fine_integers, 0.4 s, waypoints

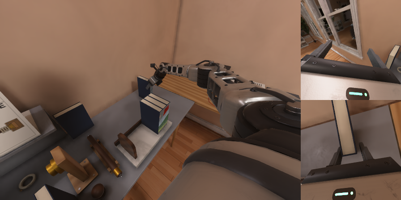R 619 -489 925, 55 10 -83, 18 -98 0, 51. L 174 622 1144, 55 83 -7, 74 -52 -43, 110. Base. Head -40 40. Camera 105 -55 1355, 58 -50 -64, -65 -76 0
61877,-48930,92538,-29404,-2633,-8950,5083,17447,62200,114354,-17440,-4859,-12735,11000,0,0,0,-7054,7001

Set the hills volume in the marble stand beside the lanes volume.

62066,-48891,92215,-29442,-2647,-9074,1083,17429,62198,114360,-17436,-4860,-12737,11000,-10,1,0,-7052,7001
